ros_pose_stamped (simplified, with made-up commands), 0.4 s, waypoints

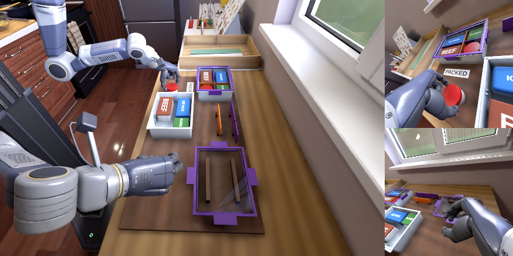R 440 -190 146, 0 71 -71, 100 0 0, 20, tips 15 29 125, 23 64 125, 6 64 125, -10 40 66, -22 39 60. L 393 283 54, 1 0 -100, -71 -70 0, 34, tips 15 -14 124, 15 -80 125, 6 -45 63, -10 -43 56, -22 -42 51. Base. Camera 529 -445 513, -4 70 -71, 100 3 -3
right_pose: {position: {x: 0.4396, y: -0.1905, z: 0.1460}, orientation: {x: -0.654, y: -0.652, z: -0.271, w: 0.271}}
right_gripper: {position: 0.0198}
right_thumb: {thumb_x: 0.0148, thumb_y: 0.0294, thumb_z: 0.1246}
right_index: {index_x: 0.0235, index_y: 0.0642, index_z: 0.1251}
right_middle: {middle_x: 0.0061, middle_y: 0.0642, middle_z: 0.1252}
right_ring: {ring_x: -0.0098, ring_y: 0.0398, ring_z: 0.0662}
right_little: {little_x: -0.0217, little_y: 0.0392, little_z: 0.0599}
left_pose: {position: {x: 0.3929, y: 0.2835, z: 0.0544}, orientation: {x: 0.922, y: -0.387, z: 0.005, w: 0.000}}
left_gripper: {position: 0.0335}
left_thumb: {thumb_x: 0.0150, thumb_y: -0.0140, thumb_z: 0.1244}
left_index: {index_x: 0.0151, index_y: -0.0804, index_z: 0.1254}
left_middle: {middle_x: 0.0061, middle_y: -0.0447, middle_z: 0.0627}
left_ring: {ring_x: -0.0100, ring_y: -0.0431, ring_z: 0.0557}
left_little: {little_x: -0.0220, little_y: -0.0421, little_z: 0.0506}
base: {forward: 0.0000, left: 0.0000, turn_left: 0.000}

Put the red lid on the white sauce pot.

right_pose: {position: {x: 0.4396, y: -0.1904, z: 0.1461}, orientation: {x: -0.654, y: -0.652, z: -0.271, w: 0.271}}
right_thumb: {thumb_x: 0.0145, thumb_y: 0.0295, thumb_z: 0.1241}
right_index: {index_x: 0.0236, index_y: 0.0646, index_z: 0.1252}
right_middle: {middle_x: 0.0060, middle_y: 0.0644, middle_z: 0.1253}
right_ring: {ring_x: -0.0099, ring_y: 0.0398, ring_z: 0.0665}
right_little: {little_x: -0.0215, little_y: 0.0392, little_z: 0.0600}
left_pose: {position: {x: 0.3930, y: 0.2834, z: 0.0542}, orientation: {x: 0.922, y: -0.387, z: 0.005, w: 0.000}}
left_gripper: {position: 0.0446}
left_thumb: {thumb_x: 0.0149, thumb_y: -0.0058, thumb_z: 0.1245}
left_index: {index_x: 0.0149, index_y: -0.0871, index_z: 0.1254}
left_middle: {middle_x: 0.0061, middle_y: -0.0432, middle_z: 0.0687}
left_ring: {ring_x: -0.0100, ring_y: -0.0416, ring_z: 0.0597}
left_little: {little_x: -0.0220, little_y: -0.0406, little_z: 0.0536}
base: {forward: 0.0001, left: 0.0000, turn_left: 0.000}
